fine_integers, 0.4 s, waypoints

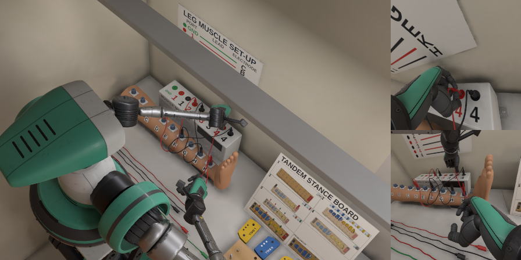R 333 -72 955, 0 71 -70, 100 0 0, 11, tips 18 28 107, 17 66 108, 6 43 74, -10 40 66, -22 39 59. L 637 13 971, 9 0 -100, -86 -51 -8, 1, tips 16 -34 107, 19 -55 110, 7 -45 63, -10 -43 56, -22 -41 51. Base. Camera -258 -614 2420, 44 38 -81, 71 -70 6
33294,-7173,95483,-17550,-17549,-7297,1145,1791,2800,10659,1737,6576,10783,620,4314,7363,-1005,4002,6587,-2156,3897,5914,63698,1261,97110,-26863,15366,-1203,75,1606,-3424,10699,1875,-5502,11026,674,-4494,6325,-1040,-4271,5612,-2183,-4148,5105,0,0,0

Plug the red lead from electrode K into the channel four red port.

33334,-7186,95434,-17549,-17540,-7287,1153,1781,2705,10632,1730,6539,10770,618,4326,7387,-1011,4000,6599,-2119,3918,5853,63706,1252,96277,-26874,15370,-1175,7,2031,-5895,9010,2459,-2887,8818,674,-4504,6366,-1061,-4293,5586,-2140,-4147,5100,1,8,1
